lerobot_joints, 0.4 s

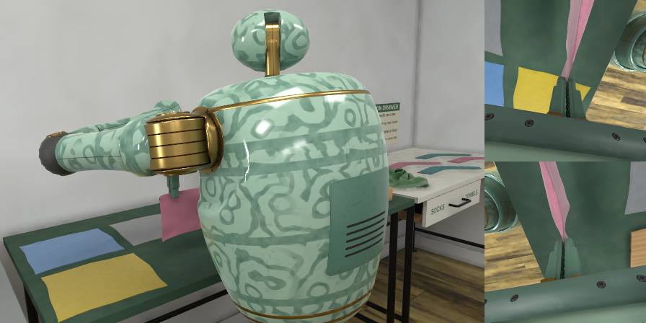R joints 97 30 -83 118 131 -118 39, 399 -86 195, 0 1 -100, 100 -1 0, 2. L joints 91 26 -77 116 133 -127 43, 401 73 197, 1 0 -100, -100 1 -1, 2. Torso joints 301. Base. Camera -519 583 466, 76 -63 -18, -64 -77 -3
{"right_j1.pos": 96.6, "right_j2.pos": 30.0, "right_j3.pos": -83.0, "right_j4.pos": 118.2, "right_j5.pos": 130.6, "right_j6.pos": -117.8, "right_j7.pos": 38.7, "right_grip.pos": 2, "left_j1.pos": 91.0, "left_j2.pos": 26.4, "left_j3.pos": -76.7, "left_j4.pos": 116.4, "left_j5.pos": 133.0, "left_j6.pos": -127.3, "left_j7.pos": 43.4, "left_grip.pos": 2, "t1.pos": 300.7, "forward.pos": 0.0, "left.pos": 0.0, "turn_left.pos": 0.0}

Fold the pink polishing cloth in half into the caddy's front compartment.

{"right_j1.pos": 99.6, "right_j2.pos": 29.9, "right_j3.pos": -82.7, "right_j4.pos": 117.8, "right_j5.pos": 134.2, "right_j6.pos": -118.4, "right_j7.pos": 39.1, "right_grip.pos": 0, "left_j1.pos": 93.4, "left_j2.pos": 26.3, "left_j3.pos": -75.7, "left_j4.pos": 115.9, "left_j5.pos": 136.8, "left_j6.pos": -128.8, "left_j7.pos": 44.6, "left_grip.pos": 0, "t1.pos": 300.5, "forward.pos": 0.0, "left.pos": 0.0, "turn_left.pos": 0.0}
